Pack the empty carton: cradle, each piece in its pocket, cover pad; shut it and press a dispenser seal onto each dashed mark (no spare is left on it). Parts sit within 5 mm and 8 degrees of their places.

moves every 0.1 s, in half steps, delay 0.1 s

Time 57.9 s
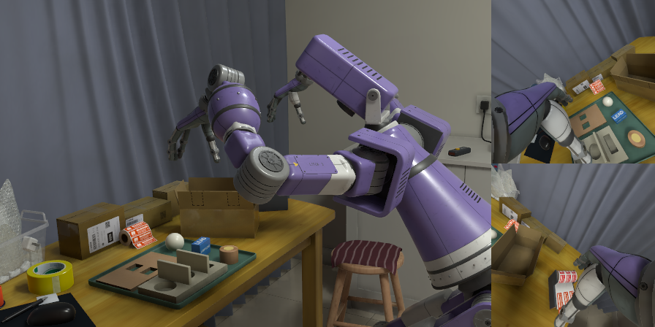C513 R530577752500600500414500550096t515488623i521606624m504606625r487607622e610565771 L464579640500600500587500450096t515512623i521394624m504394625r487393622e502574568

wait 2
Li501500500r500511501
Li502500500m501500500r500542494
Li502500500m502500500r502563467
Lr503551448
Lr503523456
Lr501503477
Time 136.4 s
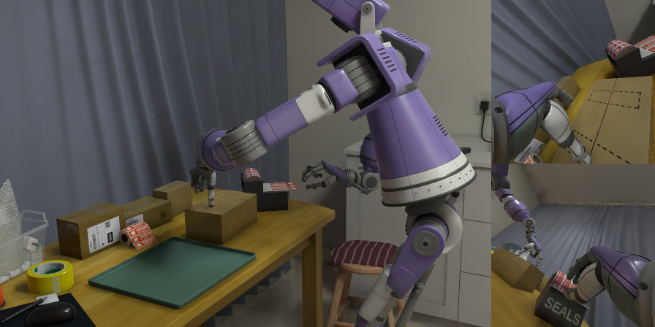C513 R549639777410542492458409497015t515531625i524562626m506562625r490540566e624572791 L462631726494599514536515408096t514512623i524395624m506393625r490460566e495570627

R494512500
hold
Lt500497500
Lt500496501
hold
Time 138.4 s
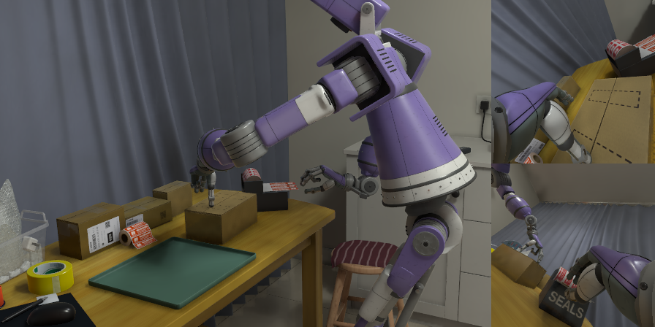C513 R546642777410542493458409497015t515531625i524562626m506562625r490540566e620575789 L462631726494599514536515408096t515512622i524395624m506393625r490460566e494570627

R461500497
R472500499t500504500i500496500m500498500 Lt502496501
R483500500t500506500i500494500m500495500
R492500501t500506500i500494500
R496500501t500506500i500494500m500495500
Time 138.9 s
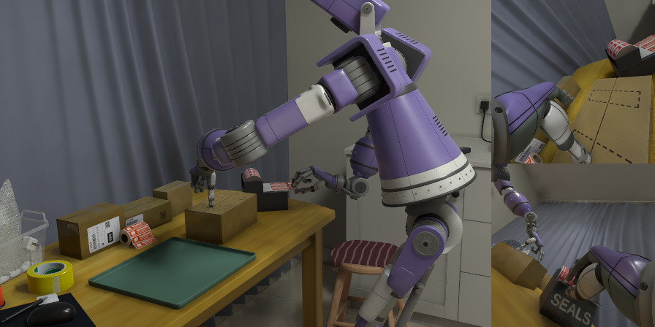C513 R539642776410542493458409497006t515536625i524557626m507558625r490540566e617577789 L462631726494599514536515408096t515511623i524395624m506393625r490460566e494570627

Rt500506500i500494500m500495500
Rt500505499i499495499m500495500
Rt500503499i499497499m500499500
Rt501507497i499496498m500498498r500500499
Rt501513495i498493497m499496497r500500497
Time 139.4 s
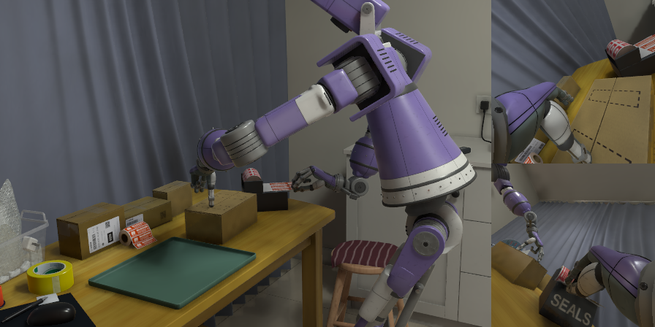C513 R539642776410542493458409497000t515541624i524553626m507554625r490540566e617577789 L462631726494599514536515408096t515511623i524395624m506393625r490460566e494570627

Rt502515495i498492497m499494497
Rr500500497
Rt502513495i498491497r500500497
Rt501512495
Rr500500497
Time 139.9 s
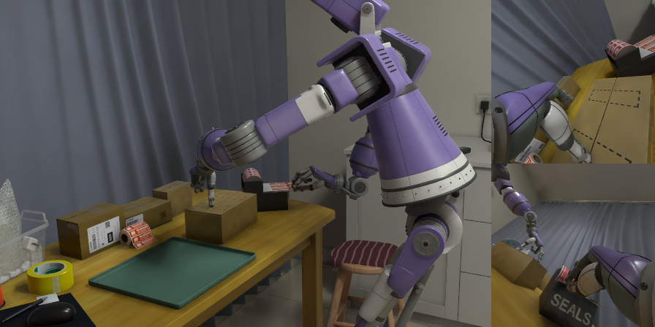C513 R539642776410542493458409497000t515543624i524553626m506554625r490540561e617577789 L462631726494599514536515408096t515511623i524395624m506393625r490460566e494569627

hold
Rr500501497
hold
hold
Rr500501498
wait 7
Lt501497500
hold
hold
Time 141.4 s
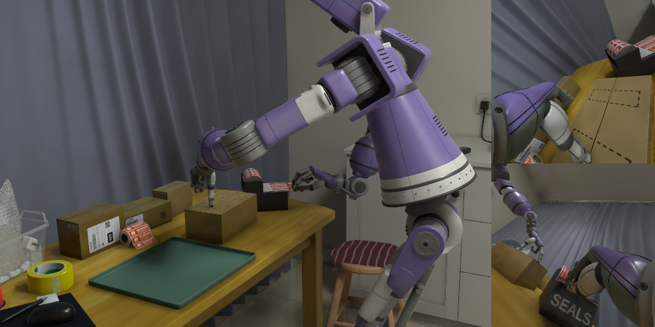C513 R539642776410542493458409497000t515543624i524553626m506554625r490542556e617577789 L462631726494599514536515408096t516510623i524395624m506393625r490460566e494569627

hold
Lt500497501
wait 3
R504488501
R506472500
R504454501 Lt500497501
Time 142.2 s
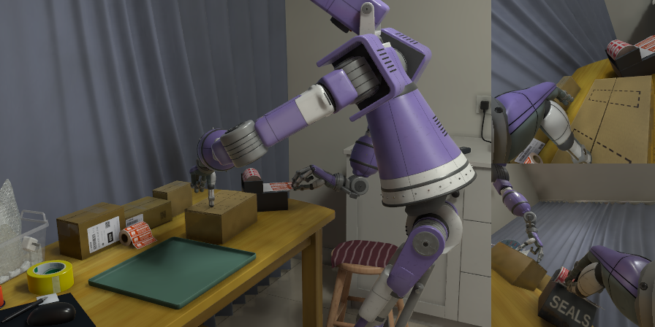C513 R540639776410543493458409497000t515542624i524552626m506554625r490542556e619574790 L462631726494599514536515408096t515511623i524395624m506393625r490460566e494570627

R498438501
R496426499500504500500
R492420496500508500500
R482414489500514500500e526446514
R466418480499520498500e514460510
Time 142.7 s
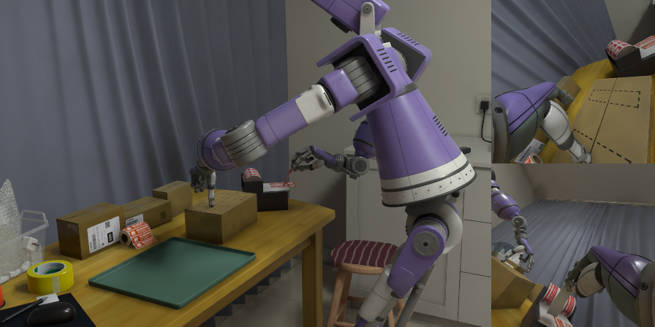C513 R538619775410543499457410500000t515542624i524552626m506554625r490542556e627560795 L462631726494599514536515408096t515510623i524395624m506393625r490460566e494570627

R440448466499522498500 Lt501498500
R419482454500520500500
R406498448500520500500
R403504445499520498500
R405504446499520498500e417568474 Lt501497501
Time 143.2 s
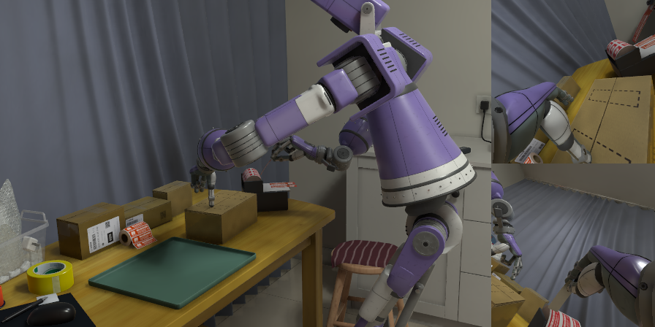C513 R516612764412545517456410509000t515542624i524552626m506554625r490542556e616570793 L462631726494599514536515408096t516510623i524395624m506393625r490460566e494570627

R403502446499522498500e407566464 Lt501498501
R404502448499522498500e408564453
R403504446499520498500t501512496m500493496r500501500e407562443 Lt501497501
R406504448501520497500e408552436
R408502447501520497500e408546428
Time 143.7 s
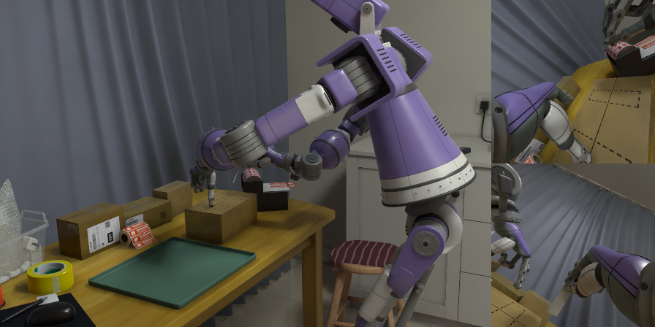C513 R490613750418546534458411518000t514542624i524552626m507553625r490543556e590587779 L462631726494599514536515408096t515510623i524395624m506393625r490460566e494570627

R418506452499518498500e419536424
R435516459499516498500e434528430
R467522473 Lt500498500
R501528485
R520526491
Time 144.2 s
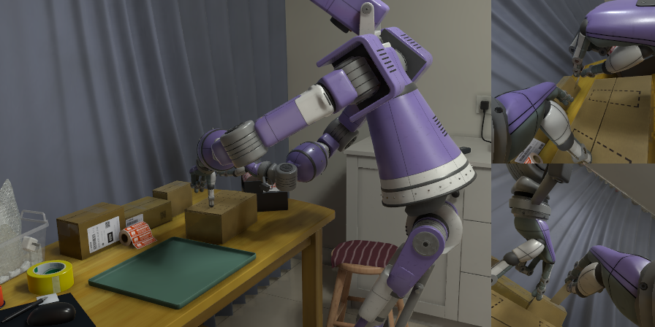C513 R477617741423547543459412522000t515542624i524552626m507553625r490543556e576594765 L462631726494599514536515408096t516510623i524395624m506393625r490460566e494570627

R524524490500500500500
R523522488 Lt501497501
R525520485
R525520485
R525520485
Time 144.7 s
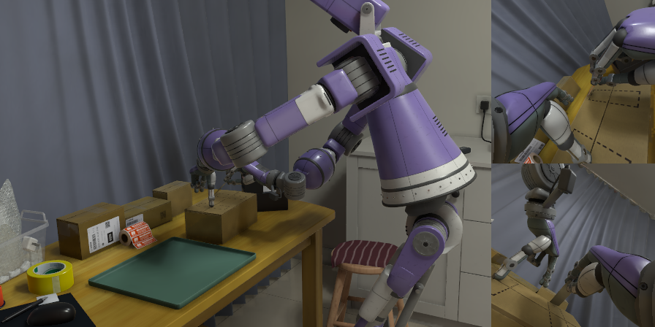C513 R484623737423547543459412523000t515542624i524552626m507553625r490543556e580597762 L462631726494599514536515408096t515511623i524395624m506393625r490460566e494570627

R525522487
R521522488 Lt500497500
R513514494
Re496498501
Lt501497501
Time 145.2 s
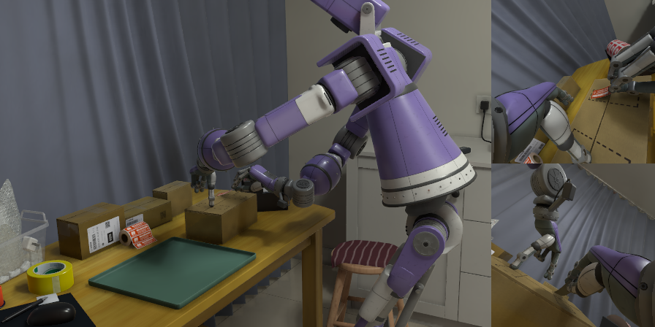C513 R488627734423547543459412522000t515542624i524552626m507553625r490543556e582599761 L463631726494599514536515408096t515510622i524395624m506393625r490460566e494570627

hold
hold
hold
hold
hold
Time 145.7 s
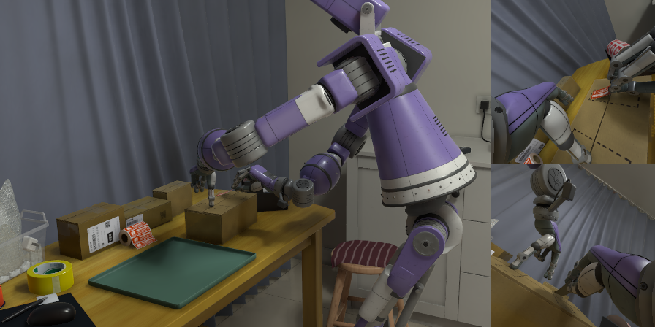C513 R488627735423547543459412522000t515542624i524552626m507553625r490543556e582599761 L462631726494599514536515408096t515510623i524395624m506393625r490460566e494570627

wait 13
Lt500497501
hold
hold
hold
Rt502512495i498493497
hold
hold
hold
hold
hold
hold
hold
hold
Lt501498500
hold
hold
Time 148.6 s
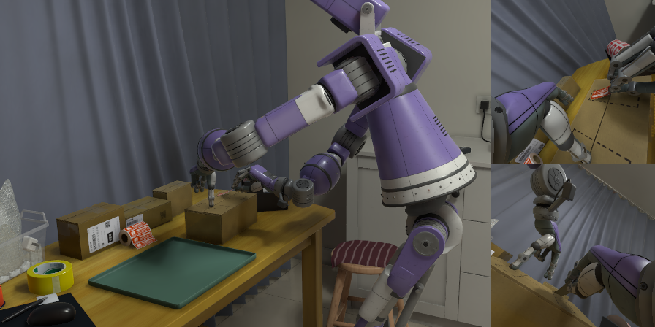C513 R488627735423547543459412522000t515542624i524552625m507553624r490543556e582599761 L462631726494599514536515408096t515510623i524395624m506393625r490460566e494570627

hold
hold
R502502499 L507506502501512504500
R504504499 L513506502501526508500
R506508498 L516508503499532511500
R506512498 L515508501499532511500
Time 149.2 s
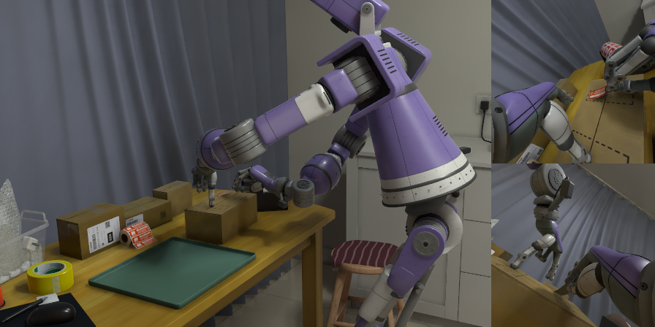C513 R489628734423547543459412522000t515542624i524552625m507553624r490543556e582599761 L464631726493599514527516405096t516510623i524395624m506393625r490460566e494568627

R504512499 L515508501499532509500e493484504
R502510499 L517510500499532509500e494488506
R499506498 L515510501499532511500t499499500
L517510500499534511500
L517510500501534508500t497498500
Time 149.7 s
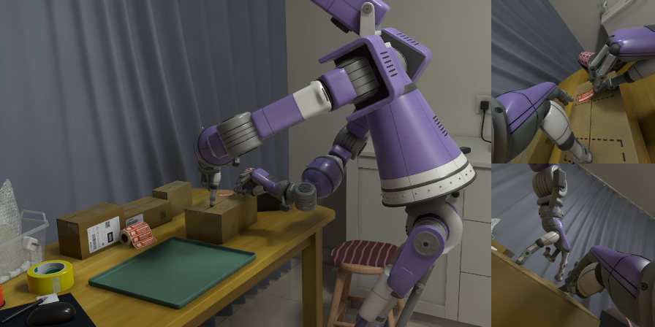C513 R490630734423547543459412522000t515542624i524552625m507553624r490543556e583600760 L468631727488598514496514401096t517510623i524395624m506393625r490460566e492564629

R498500501 L515510501498530507500
L511512502488518508500
L506516504481504506500
L503516503487500505500t498499500
L501518502
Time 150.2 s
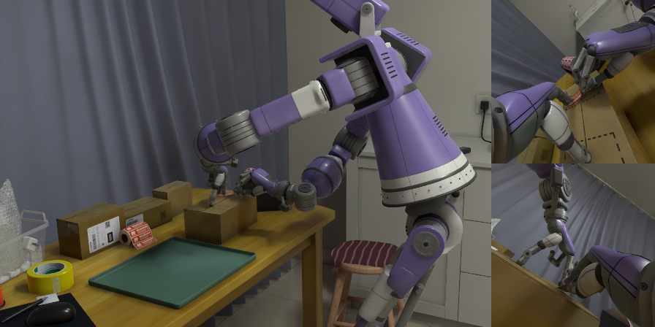C513 R490630734423547543459412522000t515542624i524552625m507553624r490543556e583600760 L471633727483598506477502403096t515509622i524394624m506393625r490460566e491563634

hold
hold
L499516498
hold
Lt500498501
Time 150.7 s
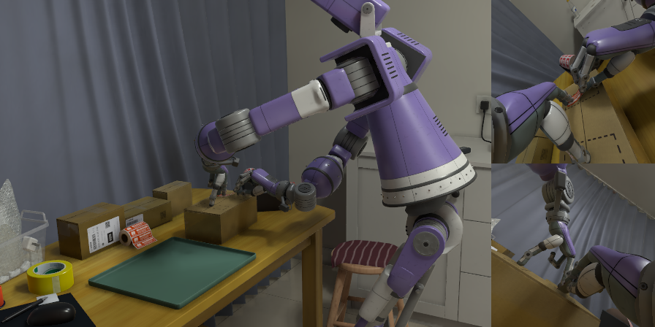C513 R490630734423547543459412523000t515542624i524552626m507553624r490543556e583600760 L472633728483598505477501403096t514509622i524395625m506394625r490460566e491563635

Lt501498501
Rt502512496i498493497
Rt501506499i499497499m499497499 Li500498499
Rt500499500i500501500m500501500
hold
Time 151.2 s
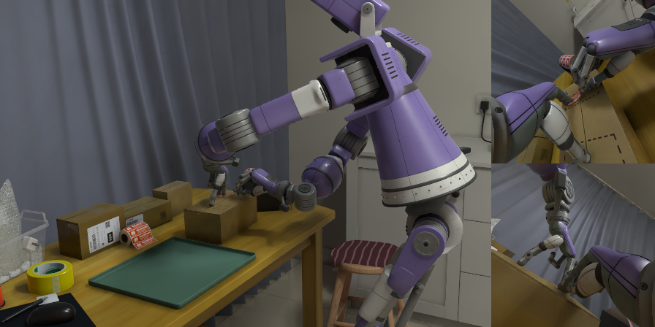C513 R490630734423547543459412523000t515542624i524553626m507553625r490543556e583600760 L472633728483598505477501403096t514509623i524395625m506394625r490460566e491563635

Rt500498500i500501500m500502500 Lt502499500i500497499
Rt500498500i500502500m500502500
Rt500497500i500504500m500504500 Lm501500501
Rt500492500i500508500m500507500r500498504 Li500497499
Rt500491500r500499505
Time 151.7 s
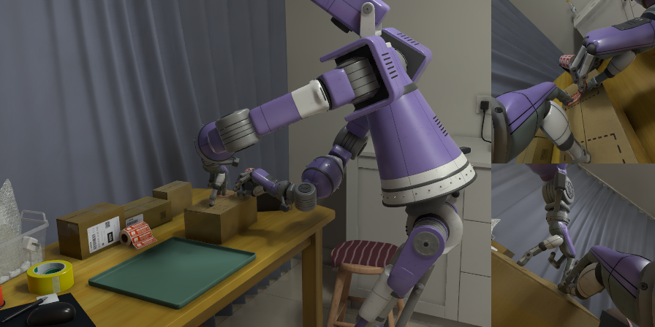C513 R490630734423547543459412522004t515538624i524556626m507557624r490543556e583600760 L471633728482598505477501403096t515509622i524394624m506393625r490460566e491563635

Rt500491500m500504501r500499505
Rt500494499r500499505 Lt502499500
Rr500499505 L501516497497500499500i500501500
Lt502498501i500502501
hold
